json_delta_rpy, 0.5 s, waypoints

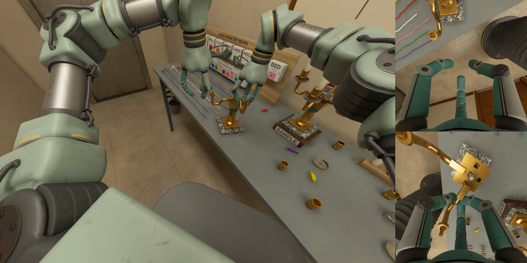R 584 72 192, -5 10 -99, 48 -87 -12, 5, tips 0 -19 146, 4 4 145, -7 4 145. L 483 218 249, 9 -5 -99, -52 -85 -1, 34, tips 0 25 147, 22 -13 147, -22 -13 147. Base. Camera 99 37 498, 61 30 -73, 44 -90 0

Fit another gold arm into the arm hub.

{"right": {"position": {"x": -1.1, "y": 1.2, "z": -6.0}, "rotation": {"roll": -1.0, "pitch": -2.0, "yaw": -0.1}, "grip": 0.08, "thumb": {"thumb_x": 0.0, "thumb_y": 20.4, "thumb_z": -10.8}, "index": {"index_x": -22.8, "index_y": -14.2, "index_z": -18.9}, "middle": {"middle_x": 21.8, "middle_y": -13.0, "middle_z": -16.9}}, "left": {"position": {"x": -0.2, "y": 0.2, "z": 0.1}, "thumb": {"thumb_x": 0.0, "thumb_y": 0.2, "thumb_z": 0.6}, "index": {"index_x": 0.1, "index_y": -0.2, "index_z": -0.3}, "middle": {"middle_x": 0.2, "middle_y": 0.0, "middle_z": -0.2}}, "base": {"forward": 0.0, "left": 0.1, "turn_left": 0.0}}
